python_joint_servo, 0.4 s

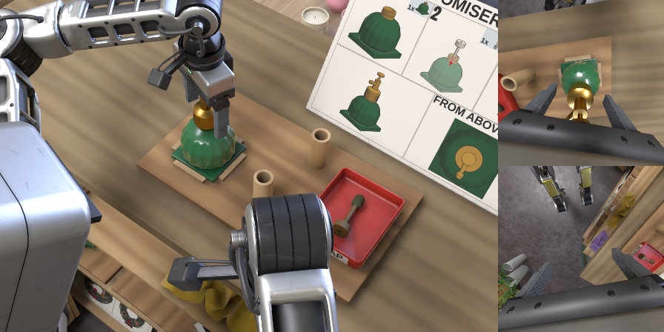R joints 117 6 -69 83 -64 115 -92, 341 19 261, 0 0 -100, 0 100 0, 110. L joints 25 105 -11 104 -73 101 -146, 317 475 124, 0 0 -100, -39 92 0, 86. Torso joints 344. Camera 267 -225 883, 11 60 -79, 99 -16 1
right.servo_j([2.042, 0.112, -1.198, 1.445, -1.112, 2.009, -1.614])
right.gripper.move(0.110)
left.servo_j([0.430, 1.839, -0.186, 1.815, -1.266, 1.756, -2.550])
left.gripper.move(0.086)
torso.move(0.344)

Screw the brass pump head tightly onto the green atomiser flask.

left.servo_j([0.393, 1.897, -0.198, 1.815, -1.224, 1.698, -2.018])
